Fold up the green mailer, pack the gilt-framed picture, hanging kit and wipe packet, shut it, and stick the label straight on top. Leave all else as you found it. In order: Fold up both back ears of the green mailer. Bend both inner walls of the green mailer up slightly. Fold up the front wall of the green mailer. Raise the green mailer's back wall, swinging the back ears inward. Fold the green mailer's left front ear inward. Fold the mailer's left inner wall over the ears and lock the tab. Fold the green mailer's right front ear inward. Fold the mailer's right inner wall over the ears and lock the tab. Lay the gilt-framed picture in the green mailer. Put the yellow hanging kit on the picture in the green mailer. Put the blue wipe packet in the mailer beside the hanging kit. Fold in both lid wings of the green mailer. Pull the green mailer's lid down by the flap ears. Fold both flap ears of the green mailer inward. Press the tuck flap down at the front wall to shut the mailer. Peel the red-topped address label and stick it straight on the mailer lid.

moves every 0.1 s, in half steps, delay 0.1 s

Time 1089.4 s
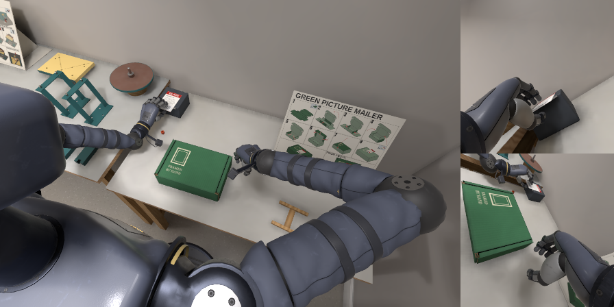C558 R518679350501600500461500592041t515519625i521575625m504575625r487576621l472578609e574583283 L431699436530553579481585451023t515472624i521433625m504435625r488434622l472431609e370637350

Lt500497500i500504500m500505500r500505500l500505500
Lt500497500i500504500m500505500r500505500l500505500
Lt500496500i500504500m500505500r500505500l500505500
Lt500496500i500504500m500505500r500505500l500505500
Lt500496500i500504500m500505500r500506500l500505500
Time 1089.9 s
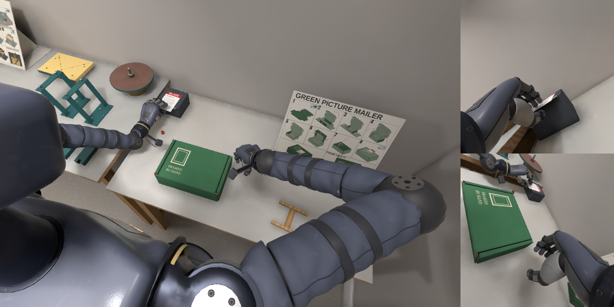C558 R518679350501600500461500592041t515519625i521575625m504575625r487576621l472578609e574583283 L431699436530553579481585451012t515468624i521439625m504442625r488441622l472439609e370637350

Lt500496500i500505500m500505500r500506500l500505500
Lt500496500i500505500m500500499r500505500l500505500
Lt500496500i500505500m500500499
Lt500495500i500505500
Lt500498499i500501499l500503500
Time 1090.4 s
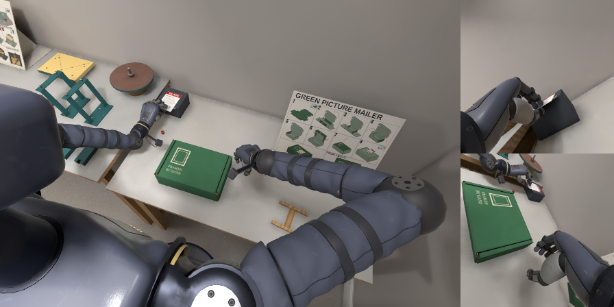C558 R518679350501600501461500592041t515519625i521575625m504575625r487576621l472578609e574583283 L431699436530553579481585451004t515464625i521445626m504445625r487448622l472446609e370637350

Lt501493497i499503498m500502499r500503499
Lt501489496i499505497m500503499
Lt501488496i499507498
Lm500503499r501504498
Lt501491497
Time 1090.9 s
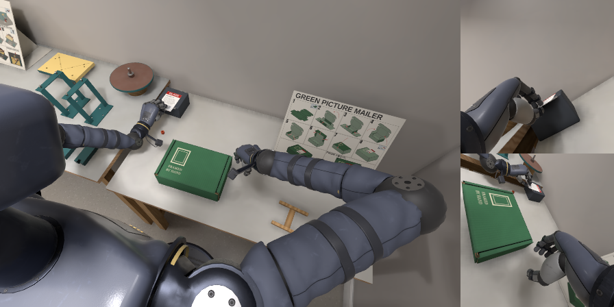C558 R518679350501600501461500592041t515519625i521575625m504575625r487576621l472578609e574583283 L431698436530553580481585451000t515461624i521446625m504445625r487448622l472449609e370637350

hold
hold
L500486502
L500468502
L500454502e471468512
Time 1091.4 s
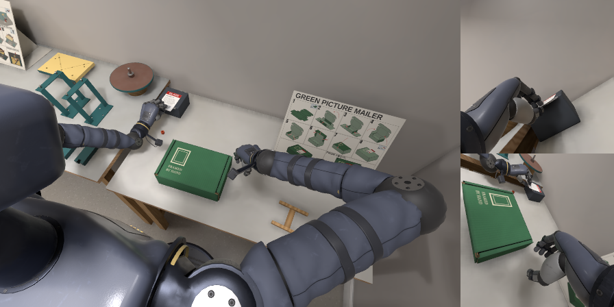C558 R518679350501600500461500592041t515519625i521575625m504575625r487576621l472578609e574583283 L431697436530553579481585451000t515460624i520447625m504447625r487449622l472449609e369637350

L498446500r500501500e467464512
L497440496i500505498m500502499e463464507
L499438492e462464503
L504436483i500506498m500503499
L512440470
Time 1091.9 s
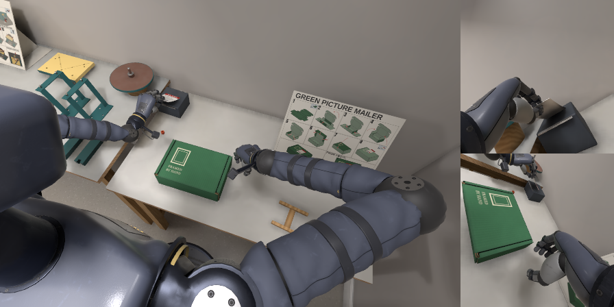C558 R518679350501600500461500592041t515519625i521575625m504575625r487576621l472578609e574583283 L431683436530553579481585450000t515459623i521448625m504447625r488451621l472449609e360628352

L527458446
L542480424500498500500
L549494413e508514497
L553498412e516518500
L553500412500498500500e520524497
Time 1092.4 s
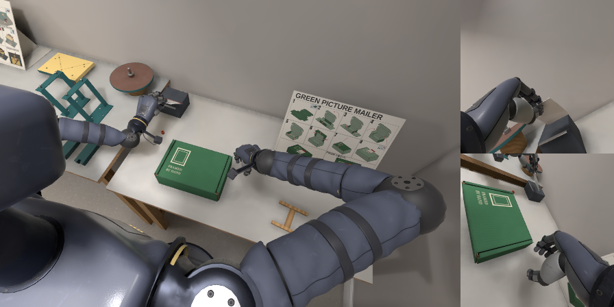C558 R518679350501600500461500592041t515519625i521575625m504575625r487576621l472578609e574583283 L439674420529553579482585450000t515459623i521448625m504447625r488451621l472449609e355625351

L553502410e526532495
L551500411e532532496
L551500411502498500500e536536495
L551500413e541540493
L551502413500498500500e547542490
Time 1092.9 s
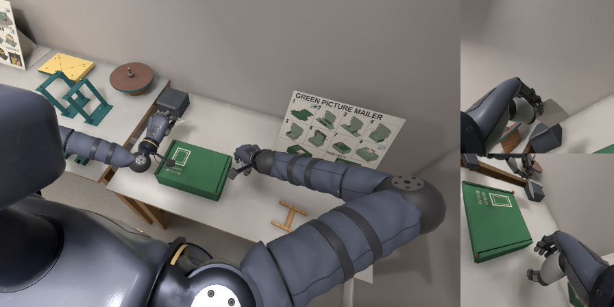C558 R518679350501600500461500592041t515519625i521575625m504575625r487576621l472578609e574584283 L454674394528553580482585450000t515459623i521448625m504447625r488451621l472449609e365636349

L551500411500498498500e551542489
L551500411e556544484
L551500411500498500500e560544480
L551500411e561546474
L553500410500498500500e552560453
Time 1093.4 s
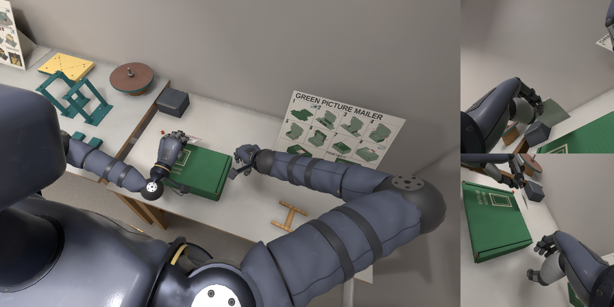C558 R518679350501600500461500592041t515519625i521575625m504575625r487576621l472578609e574583283 L466674372527553581484585450000t515459623i521448625m504447625r488451621l472449609e376645346

L548500417t500493498i499506497l500501500e540568434
L529500448e522546451
hold
hold
L499500504
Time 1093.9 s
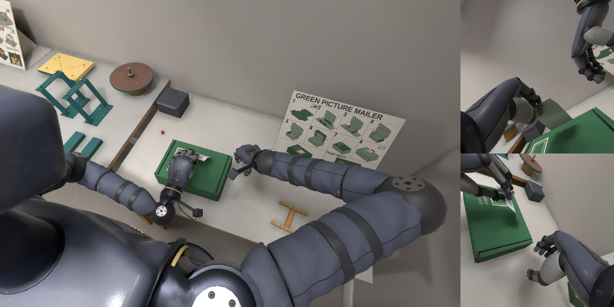C558 R518679350501600501461500592041t515519625i521575625m504575625r487576621l472578609e574584283 L475673356526553581484585450000t515459623i520448625m504447625r488451621l472450609e385657335

hold
hold
R481500509492494499500e484488532 L500520500500496502500
R462502519483490496500e466476563 L500540502500492502500
R455502524481488494500e455474573 L500540498t500494498m501504498
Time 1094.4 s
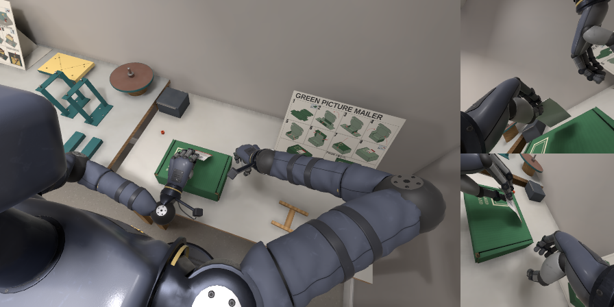C558 R517679351501600498460502591041t515519625i521575625m504575625r487576621l472578609e573583285 L475675356525553581484585450000t515459623i520448625m504447625r488451621l472450609e385657335

R459504524481488492500e451478569 L497528494500496500500
R460500521481488494500e455482558 L496520488
R460500521481488494500e456496552 L496520482500500500500e493516477
R460502521481488494500e462510545 L496522482e488520467
R458502522481488494500e467524541 L494526485e492516471
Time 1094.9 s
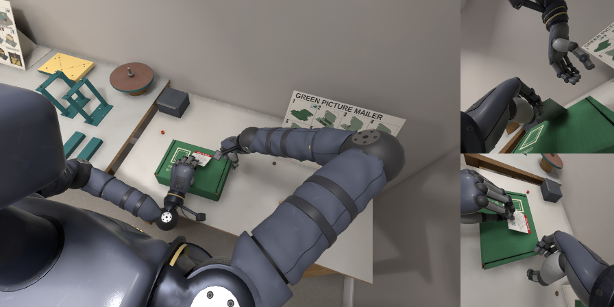C558 R506680356507598481450520584041t515519625i521575625m504575625r487576621l472578609e561578303 L475683354522553582486585449000t515459623i520448625m505447625r488451621l472450609e387661330

R458502522483488496500e470534536 L494532487
R462502521483488496500e472536532 L496536486
R477502511490492497500e481524521 L499524490
R492500503
hold
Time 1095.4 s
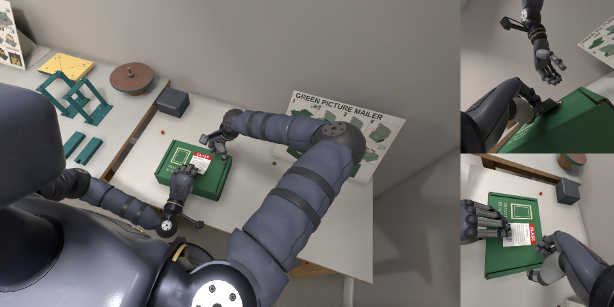C558 R497681361514594467443534575041t515519625i521575625m504575625r487576621l472578609e553585312 L474691351522553582486585449000t515459623i520448625m505447625r488451621l472450609e386664324

hold
R461512507
R419524515
R403532517
R415536515e435524543
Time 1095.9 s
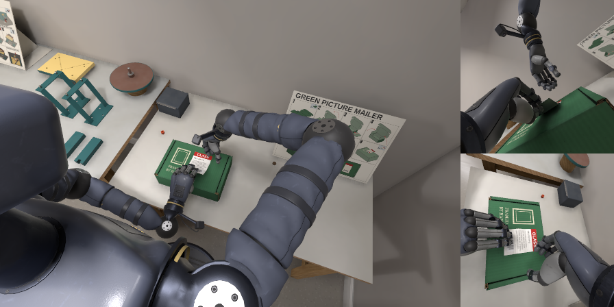C558 R486684363514594468443534575041t515519625i521575625m504575625r487576621l472578609e544589319 L474691351522553582486585449000t515459623i520448625m505448625r488451621l472450609e386664325

R449540509
R482540502e481538511
R500534500e498538500
R502524500e502530498
R500512500e502516498
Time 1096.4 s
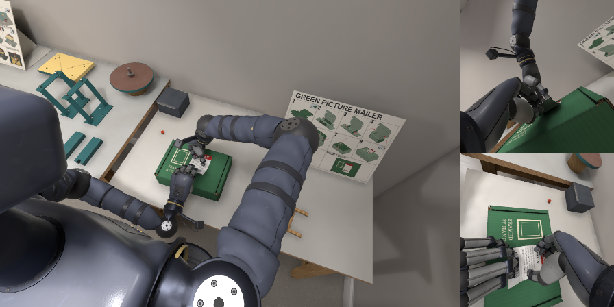C558 R477693365514594468443534575041t515519625i521574625m504575625r487576621l472578609e538597322 L474690351522553582486585449000t515459623i520448625m505448625r488451621l472450609e386664325

hold
hold
Ri500503501m500503502
Ri500504501m500504502r500501500 L500500500t500495498i500505498m500503498
Ri500505501 Lt500498500i500502500m500501500
